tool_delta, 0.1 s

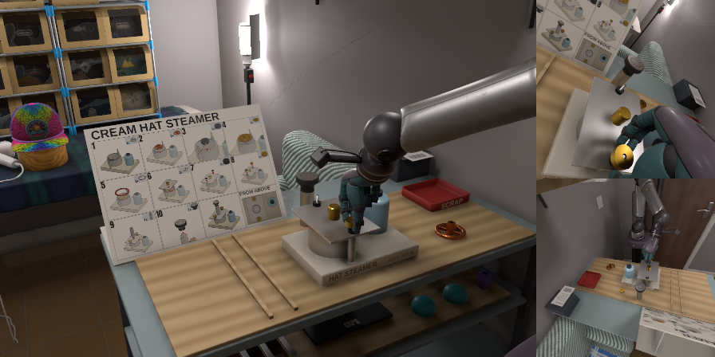R 153 458 835, 0 100 0, -11 0 99, 31, tips 15 24 124, 23 70 126, 6 70 125, -10 40 66, -21 39 59. Base. Camera 586, -1 40 92, 100 2 0

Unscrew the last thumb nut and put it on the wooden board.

R501502500500500563501t500500500i500500500m500500500r500500500l500500500 B500500500
